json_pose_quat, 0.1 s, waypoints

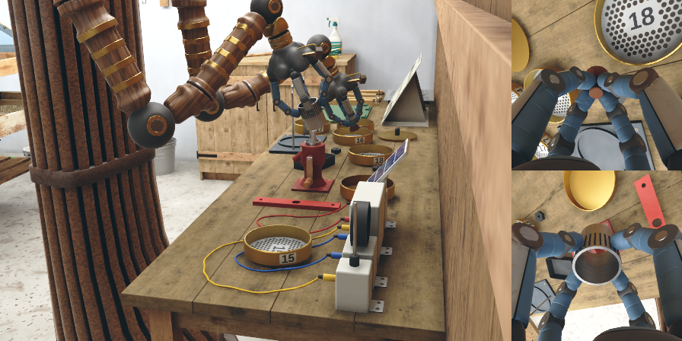R 464 220 261, 27 30 -92, -83 -40 -37, 52, tips 0 -36 178, 36 0 178, 1 36 177, -36 0 178. L 416 674 127, 27 34 -90, 60 -79 -12, 11, tips 0 15 178, 15 0 179, 0 -15 179, -15 0 178. Camera 1098 -1181 555, -48 83 -29, 87 49 -4
{"right": {"position": [0.464, 0.220, 0.261], "rotation": [0.200, -0.837, 0.508, -0.039], "gripper": 0.052, "thumb": [0.000, -0.036, 0.178], "index": [0.036, 0.000, 0.178], "middle": [0.001, 0.036, 0.177], "ring": [-0.036, 0.000, 0.178]}, "left": {"position": [0.416, 0.674, 0.127], "rotation": [0.125, -0.928, -0.299, -0.186], "gripper": 0.011, "thumb": [0.000, 0.015, 0.178], "index": [0.015, 0.000, 0.179], "middle": [0.000, -0.015, 0.179], "ring": [-0.015, 0.000, 0.178]}}

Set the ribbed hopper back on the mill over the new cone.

{"right": {"position": [0.449, 0.280, 0.274], "rotation": [0.127, -0.879, 0.460, -0.023], "gripper": 0.038, "thumb": [0.000, -0.018, 0.168], "index": [0.010, 0.000, 0.164], "middle": [0.000, 0.010, 0.164], "ring": [-0.010, 0.000, 0.164]}, "left": {"position": [0.416, 0.674, 0.128], "rotation": [0.122, -0.928, -0.300, -0.186], "gripper": 0.001, "thumb": [0.001, -0.005, 0.165], "index": [-0.014, 0.003, 0.159], "middle": [0.001, 0.015, 0.159], "ring": [0.013, 0.000, 0.159]}}
